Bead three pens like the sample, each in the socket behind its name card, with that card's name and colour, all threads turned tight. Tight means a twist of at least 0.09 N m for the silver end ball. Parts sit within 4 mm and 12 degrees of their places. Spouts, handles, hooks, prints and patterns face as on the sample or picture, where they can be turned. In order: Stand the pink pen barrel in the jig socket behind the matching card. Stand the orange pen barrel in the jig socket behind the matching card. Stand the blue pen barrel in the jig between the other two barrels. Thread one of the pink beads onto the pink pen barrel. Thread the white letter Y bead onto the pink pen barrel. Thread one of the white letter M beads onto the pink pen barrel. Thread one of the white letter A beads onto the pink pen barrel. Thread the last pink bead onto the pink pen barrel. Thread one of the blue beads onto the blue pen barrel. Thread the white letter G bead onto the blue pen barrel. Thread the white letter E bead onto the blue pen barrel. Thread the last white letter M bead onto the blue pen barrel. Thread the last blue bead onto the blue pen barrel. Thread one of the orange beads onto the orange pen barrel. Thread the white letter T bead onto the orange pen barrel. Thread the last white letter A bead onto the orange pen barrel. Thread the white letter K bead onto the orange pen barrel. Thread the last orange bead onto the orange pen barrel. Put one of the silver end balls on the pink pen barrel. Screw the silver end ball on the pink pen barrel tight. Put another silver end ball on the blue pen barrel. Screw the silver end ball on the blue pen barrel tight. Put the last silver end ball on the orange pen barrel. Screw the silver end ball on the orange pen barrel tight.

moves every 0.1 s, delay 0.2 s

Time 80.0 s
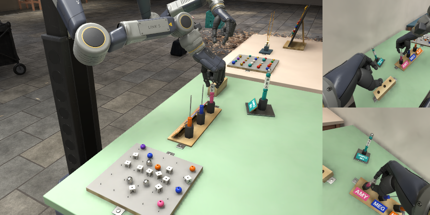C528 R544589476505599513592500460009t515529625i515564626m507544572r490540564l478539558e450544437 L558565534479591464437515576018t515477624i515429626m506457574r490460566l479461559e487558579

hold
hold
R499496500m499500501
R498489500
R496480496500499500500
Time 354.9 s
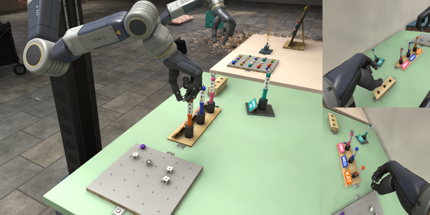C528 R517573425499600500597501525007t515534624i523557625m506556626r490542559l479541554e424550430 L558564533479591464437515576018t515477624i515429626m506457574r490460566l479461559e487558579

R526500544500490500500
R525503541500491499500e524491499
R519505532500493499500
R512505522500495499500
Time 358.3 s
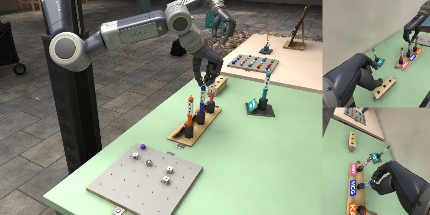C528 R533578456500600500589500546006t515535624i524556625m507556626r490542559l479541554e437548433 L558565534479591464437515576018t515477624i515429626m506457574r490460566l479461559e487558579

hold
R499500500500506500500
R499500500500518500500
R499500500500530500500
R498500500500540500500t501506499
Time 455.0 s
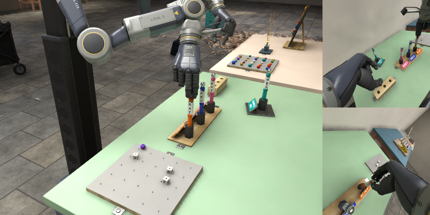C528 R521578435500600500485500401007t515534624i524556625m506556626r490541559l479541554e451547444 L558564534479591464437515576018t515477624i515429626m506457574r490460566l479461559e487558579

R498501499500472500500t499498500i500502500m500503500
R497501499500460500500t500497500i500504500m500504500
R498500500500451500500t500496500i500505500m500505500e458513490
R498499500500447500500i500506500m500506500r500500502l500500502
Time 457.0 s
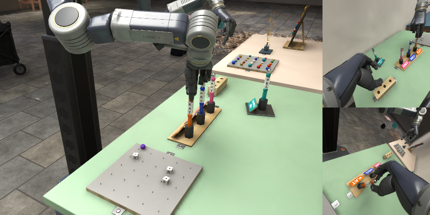C528 R521579435500600500506500600020t514529624i524565625m506564626r490540566l479539560e448528417 L558565533479591464437515576018t515477624i515429626m506457574r490460566l479461559e487558579

hold
hold
hold
R499500500
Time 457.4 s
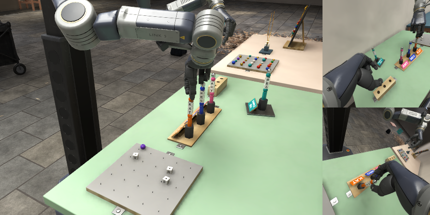C528 R521579435500600500499500600020t514529624i524565625m506564626r490540566l479539560e450526418 L558564533479591464437515576018t515477624i515429626m506457574r490460566l479461559e487558579

R498500499
hold
R498500500
hold
hold
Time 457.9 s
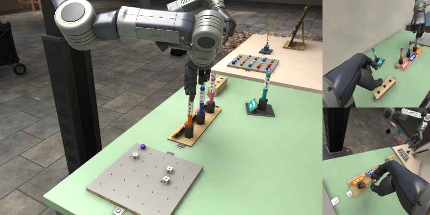C528 R520579435500600500500500600020t514529624i524565625m506564626r490540566l479539560e449526418 L558565533479591464437515576018t515477624i515429626m506457574r490460566l479461559e487558579

R499499500500501500500t501505500i500495500m501495500e500497498
R499499500500502500500
R499499500500503500500t500505500i499495500m500494500
R499499501500505499500t500504500i499495500m500494500
R499499501500515499500t500502500i500495500m500494500
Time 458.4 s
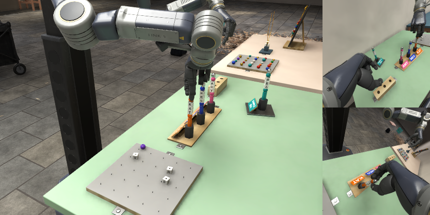C528 R520579434500600500501500600013t515533624i524561625m507561626r490540566l479539560e449526417 L558565533479591464436515576018t515477624i515429626m506457574r490460566l479461559e487558579

R498500500500527500500t500499500i500495500m500499499
R498501500500539500500i500496500
R498500500500548500500t501508498i499499499m499495498l500500499e457526504
R498500501500552500500t502513497i499498499m499493498r500500497l500500497
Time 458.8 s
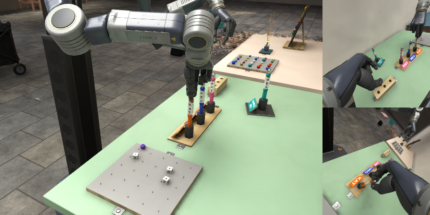C528 R521579435500600500524500597009t515533625i524556626m507557627r490540566l479539560e442530416 L558565534479591464437515576018t515477624i515429626m506457574r490460566l479461559e487558579

R498500501500553500500l501500497
R499499501500553500500i499496498m500493497r500500497
R500499501500553500500t500509497r500500497l501501497
R500500501500553500500
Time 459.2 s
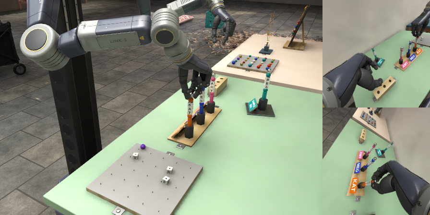C528 R520579435500600500583500555006t515535625i524556626m506557626r490540564l479539557e425542421 L558564533479591464437515576018t515477624i515429626m506457574r490460566l479461559e487558579

R499500501500553500500r500500497l500500498
R499499501500554500500t500510497r500500497l500500498e514512523
R499500500499554500500
R500500500499553501500
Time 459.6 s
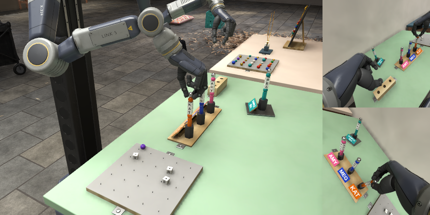C528 R520579435500600501598500480006t515535625i523555625m506557626r490540561l479540555e421552433 L558565533479591464437515576018t515477624i515429626m506457574r490460566l479461559e487558579

R500500500500553501500r500501498l500501498e542492506
R500500500500554501500
R499500500499553501500
R499499501499545501500i500497499r499501499l500501499
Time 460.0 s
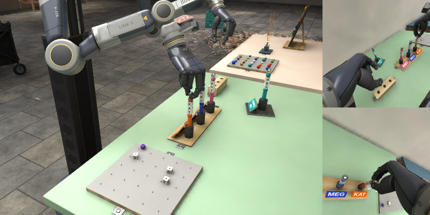C528 R521579435501600501554500416006t515535625i523555625m506557626r490540558l479540553e433553439 L558564534479591464437515576018t515477624i515429626m506457574r490460566l479461559e487558579

R499499501500534500500
R499499500500519500500
Rt499507498i499498499m500495498r500502500
Rr500501501l501500501
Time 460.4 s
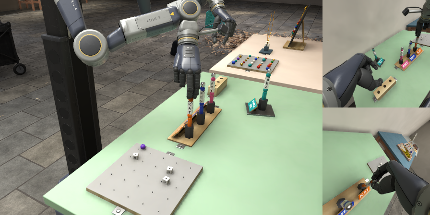C528 R521579435500600500490500400006t515535625i524555625m506557626r490541556l478541551e449548444 L559565534479591464437515576018t515477624i515429626m506457574r490460566l479461559e487558579

hold
Rr500500501l500499502
hold
Rt500504499i500499500m500497499l500500501
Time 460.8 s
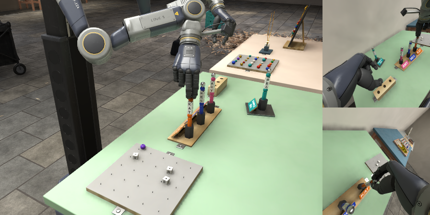C528 R521579435500600500485500401007t515535625i524556625m507557626r490542558l478541552e451547444 L558565534479591464437515576018t515477624i515429626m506457574r490460566l479461559e487558579

R498499500500499500500t501500500i501500500m500499500l500501499
R498499500500491500500t500499500i500501500m500502500e493501493
R498500500500479500500t500497500i500503500m500503500
R498500499500466500500t499496500i500504500m500504500
R498500499500455499500t500495500i500507500m500507500r500499501l501500501
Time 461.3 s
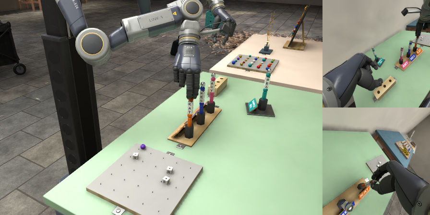C528 R521579435500600500495500400010t515533625i524557625m507559626r490542558l478542552e450547443 L558565534479591464437515576018t515477624i515429626m506457574r490460566l479461559e487558579

R498499500501449499500t500497499m500505499r500500503l501497503e455513490
R498499500500447500500r500498506l500499503
R498500500500446500500l500499502e462505491
R498500500500446500500m499500500r500500502l500500502
